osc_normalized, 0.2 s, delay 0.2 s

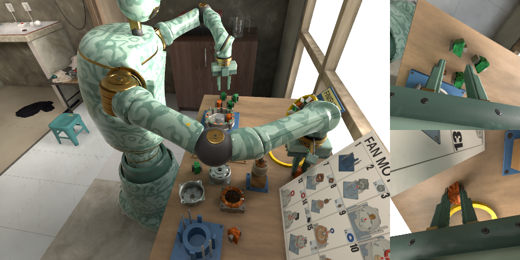R 640 -309 45, 1 1 -100, -99 13 0, 18. L 429 169 86, 0 -1 -100, 100 8 0, 34. Base. Camera 357 -752 593, -7 76 -64, 100 4 -7

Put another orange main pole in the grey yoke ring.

[-0.002, 0.003, 0.119, 0.000, 0.000, 0.000, 1.00, 0.000, 0.001, -0.009, 0.001, -0.003, 0.005, 0.38, 0.000, 0.000, 0.000]
